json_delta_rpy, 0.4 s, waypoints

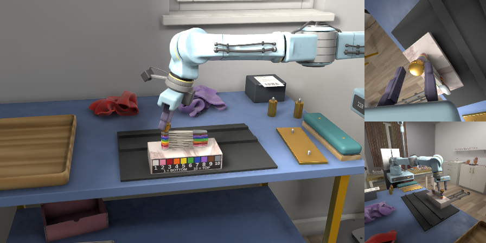R 835 120 130, 29 -3 -96, -42 -90 -10, 38. Camera 960 1059 547, -16 -90 -41, -99 17 1

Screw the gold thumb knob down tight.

{"arm": {"position": {"x": 11.3, "y": -0.3, "z": 3.8}, "rotation": {"roll": -14.0, "pitch": 2.6, "yaw": 41.6}}}
